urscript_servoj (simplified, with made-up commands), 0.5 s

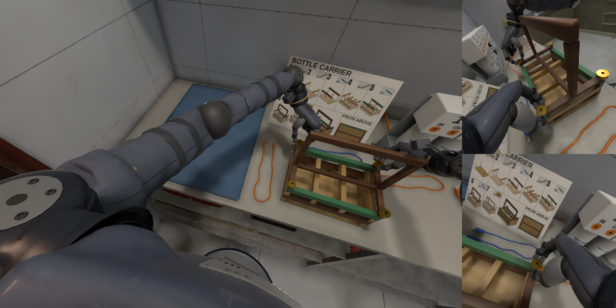R joints 32 43 -22 92 52 -67 23, 612 -297 136, 0 27 -96, 100 1 0, 18, tips 15 30 124, 24 63 125, 6 64 125, -10 42 56, -22 42 51. L joints 69 -1 -55 33 89 -86 -60, 594 -30 138, -27 1 -96, 2 100 0, 19, tips 15 -30 124, 24 -64 126, 7 -63 126, -10 -43 56, -22 -42 51. Torso joints 743. Base. Head 25 55. Camera 116 30 643, 52 24 -82, 42 -91 0
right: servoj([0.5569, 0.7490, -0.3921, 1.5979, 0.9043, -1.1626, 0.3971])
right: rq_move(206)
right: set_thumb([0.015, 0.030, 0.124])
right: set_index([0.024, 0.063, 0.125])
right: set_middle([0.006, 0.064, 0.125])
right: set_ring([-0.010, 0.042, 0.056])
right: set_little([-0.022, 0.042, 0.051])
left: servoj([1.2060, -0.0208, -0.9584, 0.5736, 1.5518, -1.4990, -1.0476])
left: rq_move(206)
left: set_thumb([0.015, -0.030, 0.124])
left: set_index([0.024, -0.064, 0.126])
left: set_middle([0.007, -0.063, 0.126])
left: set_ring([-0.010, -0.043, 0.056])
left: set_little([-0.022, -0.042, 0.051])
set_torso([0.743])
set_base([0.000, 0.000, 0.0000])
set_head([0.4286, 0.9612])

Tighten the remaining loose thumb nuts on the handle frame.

right: servoj([0.6090, 0.7475, -0.4084, 1.5024, 1.0661, -1.1657, 0.1476])
right: rq_move(186)
right: set_thumb([0.015, 0.026, 0.125])
right: set_index([0.024, 0.068, 0.126])
right: set_middle([0.006, 0.068, 0.125])
right: set_ring([-0.010, 0.041, 0.057])
right: set_little([-0.021, 0.041, 0.051])
left: servoj([1.1266, 0.0862, -0.9461, 0.8191, 1.5115, -1.4007, -0.7925])
left: rq_move(185)
left: set_thumb([0.014, -0.026, 0.125])
left: set_index([0.024, -0.069, 0.126])
left: set_middle([0.007, -0.068, 0.126])
left: set_ring([-0.010, -0.042, 0.056])
left: set_little([-0.021, -0.041, 0.052])
set_head([0.4311, 0.9588])
